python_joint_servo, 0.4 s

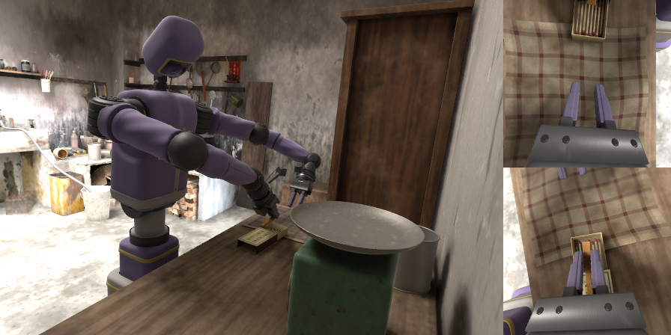R joints 85 3 -111 83 -102 24 6, 347 176 79, 10 69 -72, 99 -15 -1, 10. L joints 75 62 -94 51 132 -82 62, 358 320 73, -7 -61 -79, -99 11 0, 20. Torso joints 347. Camera 711 -637 396, -48 86 -20, 87 49 6
right.servo_j([1.482, 0.045, -1.933, 1.447, -1.779, 0.413, 0.100])
right.gripper.move(0.010)
left.servo_j([1.312, 1.078, -1.637, 0.899, 2.308, -1.432, 1.086])
left.gripper.move(0.020)
torso.move(0.347)

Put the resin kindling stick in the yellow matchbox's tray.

right.servo_j([1.384, -0.165, -1.871, 1.126, -1.556, 0.446, -0.214])
right.gripper.move(0.008)
left.servo_j([1.312, 1.078, -1.637, 0.900, 2.308, -1.432, 1.088])
